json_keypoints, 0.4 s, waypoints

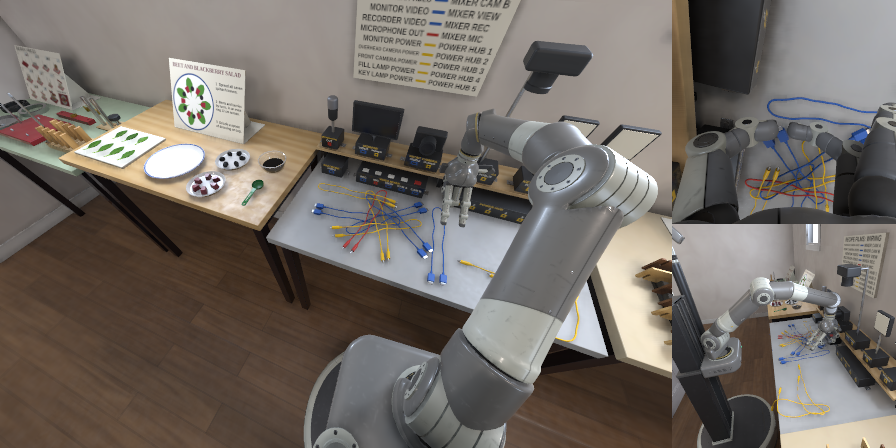R 707 -49 72, -5 0 -100, -99 -13 5, 10, tips 0 -19 156, 30 121 160, 0 14 157, -30 123 158. Base. Head 16 52. Camera 13 177 700, 59 17 -79, 28 -96 0
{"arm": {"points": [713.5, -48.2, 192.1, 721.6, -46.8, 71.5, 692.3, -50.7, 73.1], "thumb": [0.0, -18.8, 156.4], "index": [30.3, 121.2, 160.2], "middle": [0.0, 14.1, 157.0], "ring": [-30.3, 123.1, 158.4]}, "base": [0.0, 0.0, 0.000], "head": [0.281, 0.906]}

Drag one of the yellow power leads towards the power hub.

{"arm": {"points": [681.1, -74.9, 193.9, 684.0, -73.0, 73.5, 665.3, -83.7, 74.8], "thumb": [0.0, -17.0, 155.5], "index": [30.3, 123.1, 158.4], "middle": [0.0, 12.2, 158.0], "ring": [-30.3, 121.9, 159.6]}, "base": [-0.4, 0.0, 0.000], "head": [0.282, 0.906]}
